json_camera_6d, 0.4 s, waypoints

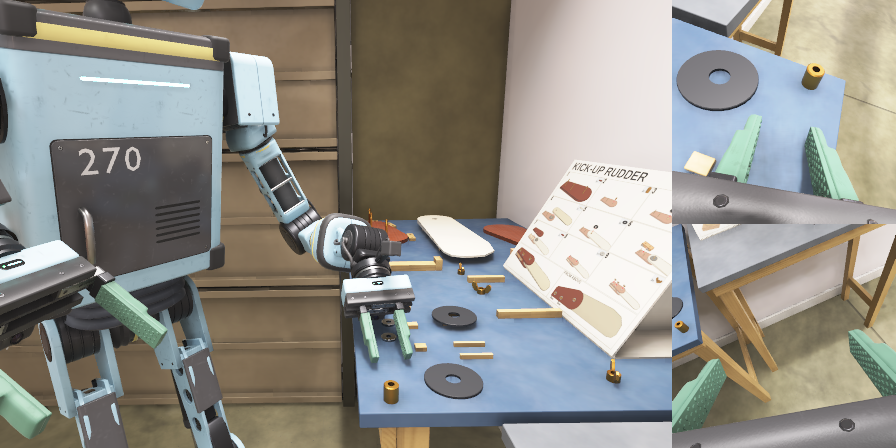R -189 115 332, 80 59 -8, -26 22 -94, 110. L 82 191 621, 14 74 -66, -99 6 -15, 40. Base. Camera 348, -2 -97 -23
{"right": {"position": [-0.189, 0.115, 0.332], "rotation": [0.541, -0.774, -0.328, -0.261, 0.217, -0.941], "gripper": 0.110}, "left": {"position": [0.082, 0.191, 0.621], "rotation": [0.072, -0.673, -0.736, -0.987, 0.058, -0.149], "gripper": 0.040}, "base": [0.000, 0.000, 0.000]}

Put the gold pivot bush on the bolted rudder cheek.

{"right": {"position": [-0.189, 0.115, 0.332], "rotation": [0.541, -0.774, -0.328, -0.261, 0.217, -0.941], "gripper": 0.110}, "left": {"position": [0.069, 0.202, 0.558], "rotation": [0.072, -0.673, -0.737, -0.987, 0.058, -0.149], "gripper": 0.040}, "base": [0.000, 0.000, 0.000]}
